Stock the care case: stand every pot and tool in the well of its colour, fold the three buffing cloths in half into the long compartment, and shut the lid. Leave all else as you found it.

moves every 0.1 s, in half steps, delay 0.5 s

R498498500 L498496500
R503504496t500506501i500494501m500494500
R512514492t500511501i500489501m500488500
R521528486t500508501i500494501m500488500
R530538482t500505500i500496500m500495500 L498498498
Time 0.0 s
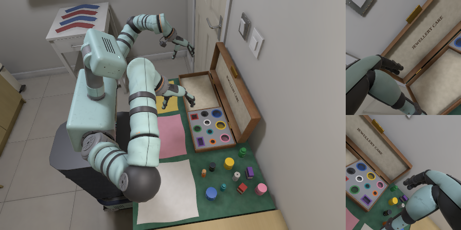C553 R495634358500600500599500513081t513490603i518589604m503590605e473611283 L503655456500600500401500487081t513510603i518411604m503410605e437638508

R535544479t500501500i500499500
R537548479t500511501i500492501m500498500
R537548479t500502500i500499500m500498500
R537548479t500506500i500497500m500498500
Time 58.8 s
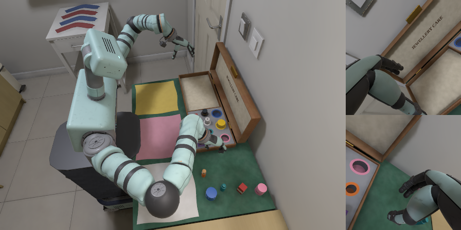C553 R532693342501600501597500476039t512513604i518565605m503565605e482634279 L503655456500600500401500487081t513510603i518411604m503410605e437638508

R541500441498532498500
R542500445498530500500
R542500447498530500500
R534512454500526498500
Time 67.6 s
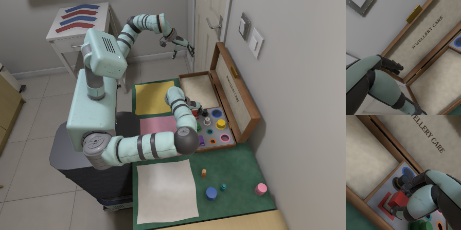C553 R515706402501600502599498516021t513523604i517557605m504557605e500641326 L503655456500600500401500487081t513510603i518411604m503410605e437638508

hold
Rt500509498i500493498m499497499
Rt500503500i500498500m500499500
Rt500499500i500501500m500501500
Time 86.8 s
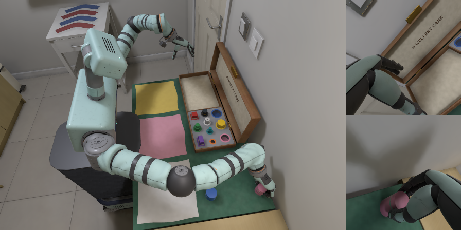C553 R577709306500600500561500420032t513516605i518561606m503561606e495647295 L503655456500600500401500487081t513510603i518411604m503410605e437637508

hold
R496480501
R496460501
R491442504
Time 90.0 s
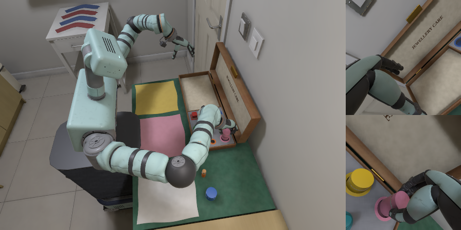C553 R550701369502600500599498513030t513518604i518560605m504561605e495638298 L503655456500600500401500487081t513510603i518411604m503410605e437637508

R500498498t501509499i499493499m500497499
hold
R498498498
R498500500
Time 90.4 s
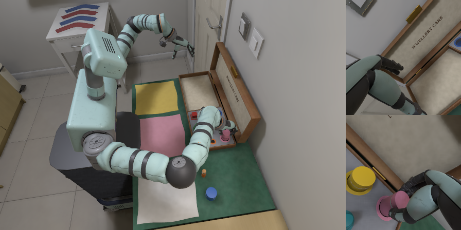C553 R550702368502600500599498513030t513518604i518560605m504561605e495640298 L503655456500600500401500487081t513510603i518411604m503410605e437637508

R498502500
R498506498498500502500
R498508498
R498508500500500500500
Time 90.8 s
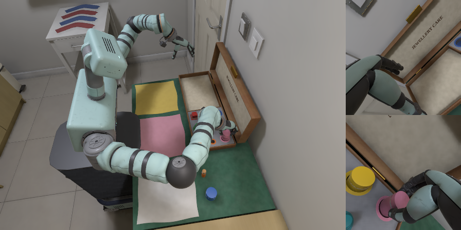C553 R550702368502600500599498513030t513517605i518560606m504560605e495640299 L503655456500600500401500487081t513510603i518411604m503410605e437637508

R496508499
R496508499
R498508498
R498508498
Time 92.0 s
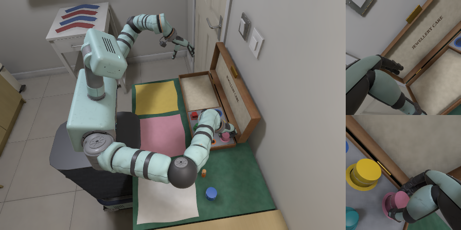C553 R550708368502600500599499513030t513517605i518560606m503560605e496643299 L503655456500600500401500487081t513510603i518411604m503410605e437637508

Rt500498500i500503500m500503500
Rt500495500i500507500m500505500
Rt500490500i500511500m500511500
Rm500508500
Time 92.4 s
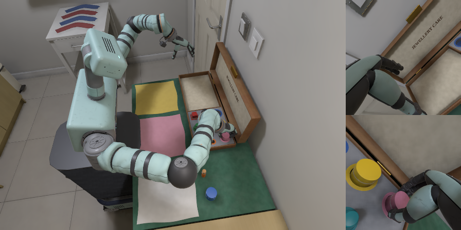C553 R550708368502600500599499513033t513516605i518561606m503561605e496643299 L503655456500600500401500487081t513510603i518411604m503410605e437637508

hold
Rm500502500
Rt500500499
hold
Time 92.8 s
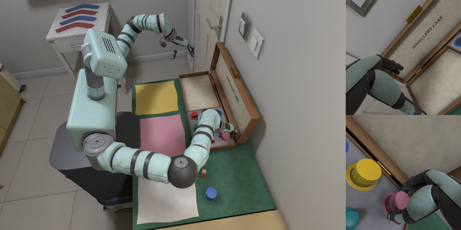C553 R550708368502600500599499513044t513511605i518568606m503568605e496643299 L503655456500600500401500487081t513510603i518411604m503410605e437637508

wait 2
R498492498
R496488497
R496476499
R496462499
R488448491
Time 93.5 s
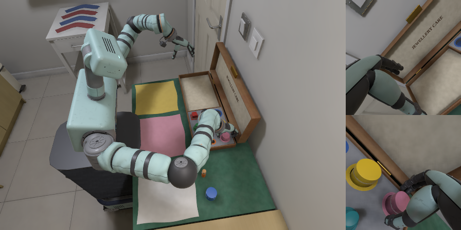C553 R550708368502600500599499513055t513506604i518573606m503573605e496643299 L503655456500600500401500487081t513510603i518411604m503410605e437637508

R477442483
R458460469502500502500
R444482454
R452492439500502502500
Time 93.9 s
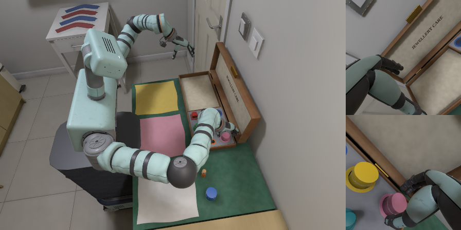C553 R550705368502600500599498513055t513506604i518573606m503573605e496641299 L503655456500600500401500487081t513510603i518411604m503410605e437637508

R462496429500506502500
R471500422500508502500
R476500419500508502500
R478500420500506502500
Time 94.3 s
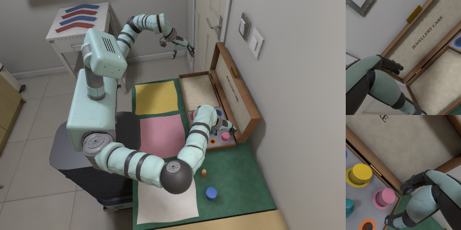C553 R543695363501600500599499513055t513506604i518573606m503573605e492635293 L503655456500600500401500487081t513510603i518411604m503410605e437637508

R478500420500506502500
R480498420500508502500
R480498420498508502500
R480498422498506500500
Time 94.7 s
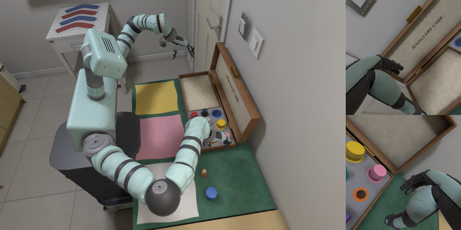C553 R536695348501600501600499509055t513506604i518573606m503573605e483634280 L503655456500600500401500487081t513510603i518411604m503410605e437637508

R478498422500506500500
R478500422500508500500
R480502422500508500500
R482516431500506502500
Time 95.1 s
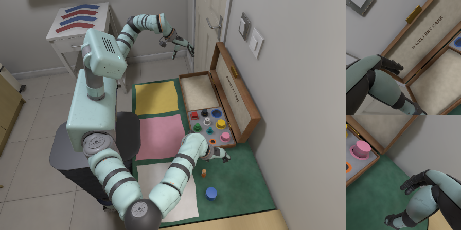C553 R532696330500600501600500504055t513506604i518573606m503573605e471634268 L503655456500600500401500487081t513510603i518411604m503410605e437637508

R485534446500504502500
R492548470
R496552489498502500500
R498542500
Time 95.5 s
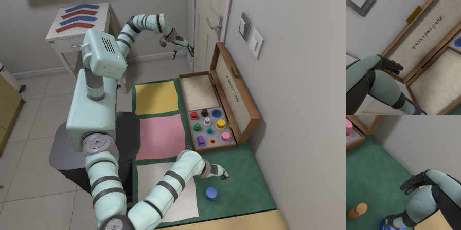C553 R527696312501600501600499498055t513506604i518573606m503573605e457634259 L503655456500600500401500487081t513510603i518411604m503410605e437638508

R498528502
R498514502
hold
hold
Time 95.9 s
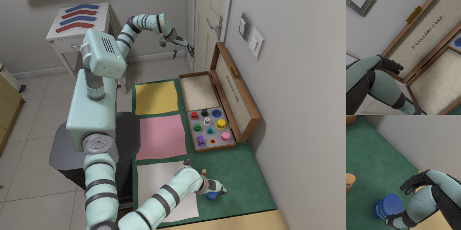C553 R525705303500600500600500496055t513506604i518573606m503573605e449635255 L503655455500600500401500487081t513510603i518411604m503410605e437638508

hold
hold
hold
R500496500
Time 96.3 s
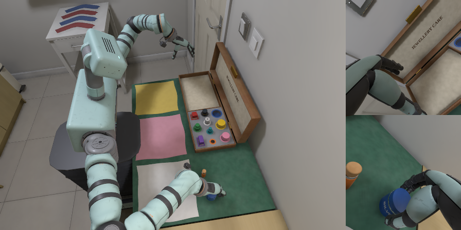C553 R525711303500600500600500495055t513506604i518573606m503573605e452637256 L503655455500600500401500487081t513510603i518411604m503410605e437638508

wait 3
Rt500506500i500497499m500495500
hold
Rt500506501i500496500m500495500
Rt500505500i500494500m500495500
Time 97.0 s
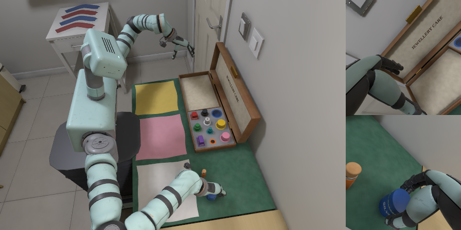C553 R525711303500600500600500495055t513506604i518573606m503573605e452637256 L503655456500600500401500487081t513510603i518411604m503410605e437638508

Rm500495500
Rt500504500i500495500m500495500
Rt499500500i500499500m500499500
Rt500505500i500497500m500499500
Rt500511498i500494499m500498499
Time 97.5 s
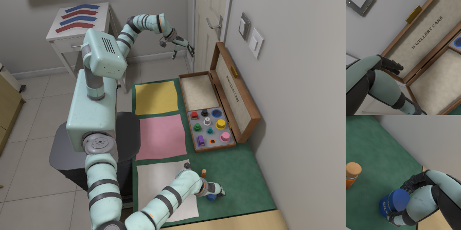C553 R525711303500600500600500495045t513512604i518570605m503568605e452637256 L503655456500600500401500487081t513510603i518411604m503410605e437638508

Rt501514498i500492499m500496499
hold
Rt501514498i499491499m500494499
hold
hold
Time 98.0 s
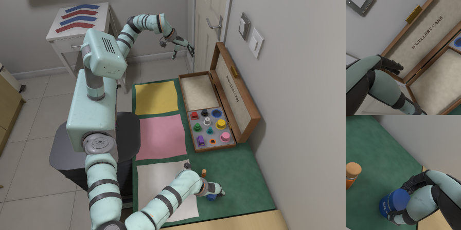C553 R525711303500600500600500495039t513514604i518565605m503565605e452637256 L503655456500600500401500487081t513510603i518411604m503410605e437638508

hold
R498480502
R498462502
R498444500
R498434502
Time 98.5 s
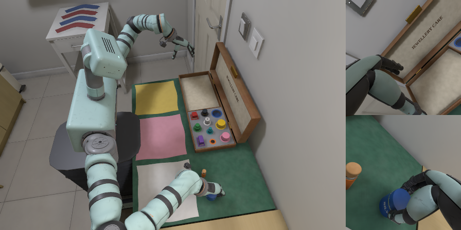C553 R525711303500600500600500495038t513515604i518565605m503565605e452637256 L503655456500600500401500487081t513510603i518411604m503410605e437638508

R499432514
R504438531500498500500
R509460553500494500500
R512484568500490500500e554494524
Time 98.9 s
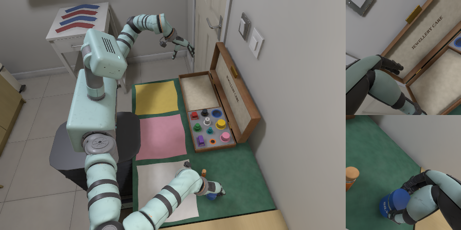C553 R525707303500600500600500496038t513515605i518565605m503565605e451636255 L503655455500600500401500487081t513510603i518411604m503410605e437638508

R513494574500490500500
R513496576500490500500
R511498576502492500500
R511496574502492498500
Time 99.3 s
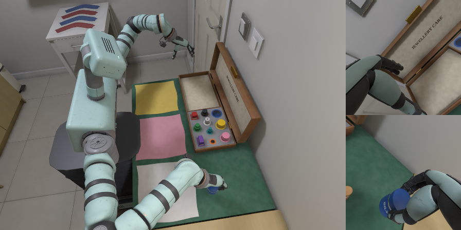C553 R526693306500600500600500496038t513515605i518565605m503565605e449634256 L503654455500600500401500487081t513510603i518411604m503410605e437638508

R511496574500490498500
R511496574500490500500
R511496576500492500500
R513496574500492498500
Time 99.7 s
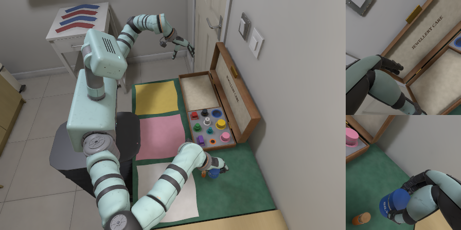C553 R529692322500600499600500503038t513515605i518565605m503565605e462633262 L503655456500600500401500487081t513510603i518411604m503410605e438638508

R513496574500490498500e548498555
R511496574502490500500e545496558
R511496574502492500500
R511498574500492498500
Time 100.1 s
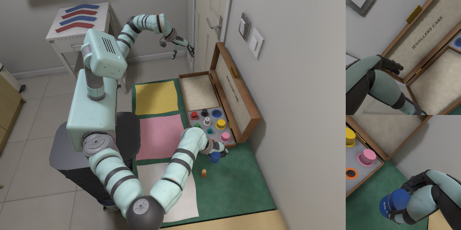C553 R532692338500600500599500510038t513515605i518565605m503565605e474633271 L503655456500600500401500487081t513510603i518411604m503410605e437638508

R511496574500490498500
R511496574500490498500
R512496572502490498500
R513496574502490498500
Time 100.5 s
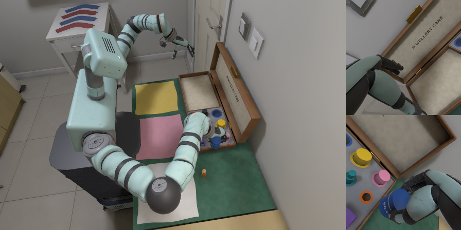C553 R535692355500600500599500517038t513515605i518565605m503565605e484632283 L503655456500600500401500487081t513510603i518411604m503410605e437637508

R513496572500490498500
R513496572500490498500
R513496572502492498500
R514498570502492498500
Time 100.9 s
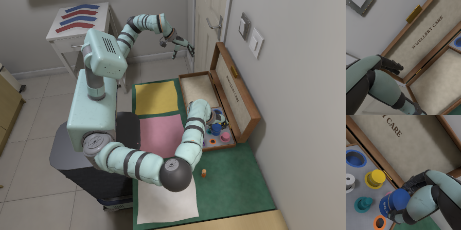C553 R538692372500600499597500523038t513515605i518565605m503565605e492633296 L503655456500600500401500487081t513510603i518411604m503410605e437638508

R514504568500490498500
R512514562500490498500
R506530538
R503542513502498498500
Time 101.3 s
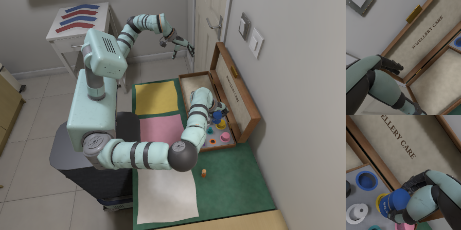C553 R541692389500600500595500531038t513515605i518565605m503565605e497634310 L503655456500600500401500487081t513510603i518411604m503410605e437638508

R500540498
R499528496
R498512498
hold
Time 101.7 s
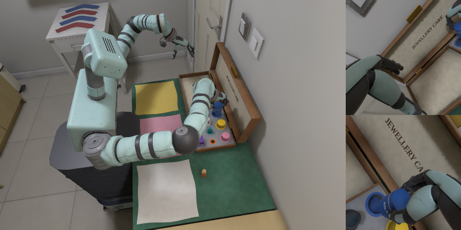C553 R544694404500600499593500537038t513515605i518565605m503565605e499637325 L503655456500600500401500487081t513510603i518411604m503410605e437638508

R496496497
hold
hold
R499498496
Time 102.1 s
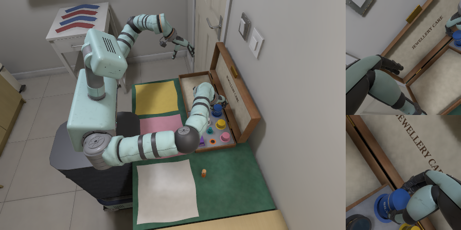C553 R545702406500600500592500538038t513515605i518565605m503565605e500643327 L503655456500600500401500487081t513510603i518411604m503410605e437638508

R499500496
hold
hold
hold
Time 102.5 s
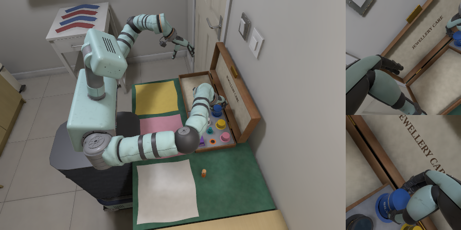C553 R545703406501600500592499538038t513515605i518565605m503565605e500643327 L503655456500600500401500487081t513510603i518411604m503410605e437638508

hold
hold
R497496495
R497496493
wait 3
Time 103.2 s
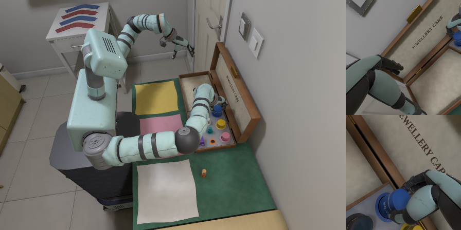C553 R545703406501600500592499538038t513515605i518565605m503565605e500643327 L503655456500600500401500487081t513510603i518411604m503410605e437638508

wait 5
R498496500
R500496502500500502500
hold
hold
R498500498
R498502498
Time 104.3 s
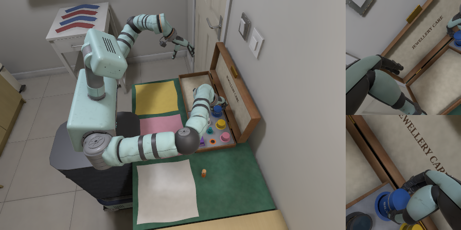C553 R545703406501600500592499538038t513515605i518565605m503565605e500643326 L503655456500600500401500487081t513510603i518411604m503410605e437638508

R496504497
R496508497t500514498m501495499
R498508498
R498508498
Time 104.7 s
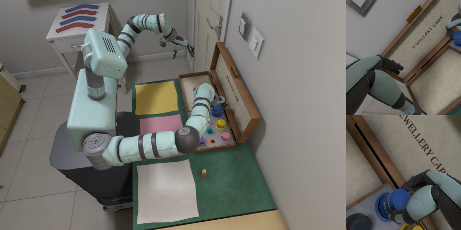C553 R545703406500600500592500538038t513515605i518565605m503565605e500643327 L503655456500600500401500487081t513510603i518411604m503410605e437638508

R498508500
R498508500
R496506497
R496506497
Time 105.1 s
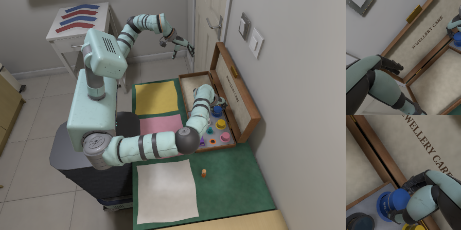C553 R545705406500600500592500538038t513515605i518565605m503565605e500644327 L503655456500600500401500487081t513510603i518411604m503410605e437638508

hold
hold
hold
Rt500507499i500495499m500497499
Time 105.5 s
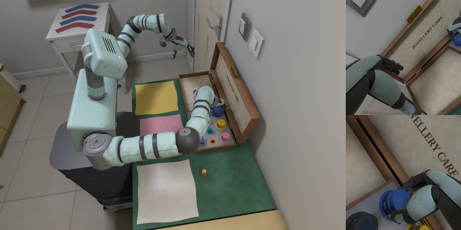C553 R545708406500600500592500538038t513515605i518565605m503565605e501646328 L503655456500600500401500487081t513510603i518411604m503410605e437638508

Rt501500500i500499500m500499500
Rt500499500i500501500m500501500
Rt500499500i500502500m500502500
Rt500498500i500503500m500503500
Rt500498500i500503500m500503500
Rt500495500i500504500m500504500
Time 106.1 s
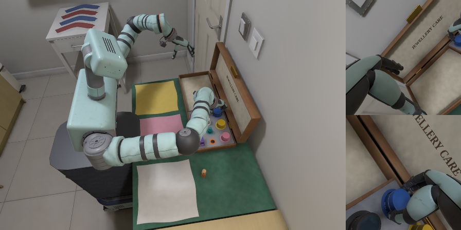C553 R545709406500600500592500538038t512514605i518565605m503565605e501647327 L503655456500600500401500487081t513510603i518411604m503410605e437638508

Rt500496500
hold
Rt500499500
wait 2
R498494498
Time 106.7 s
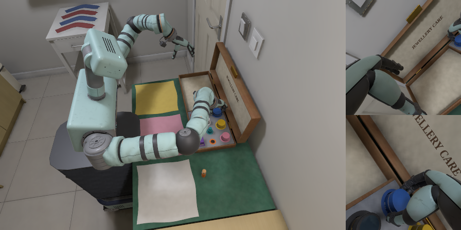C553 R545709406500600500592500538048t513509605i518570605m503570605e501647327 L503655456500600500401500487081t513510603i518411604m503410605e437638508

R498492498
R498482498
R498470500
R496454497
R497440495
R493440482
R486456458500504500500
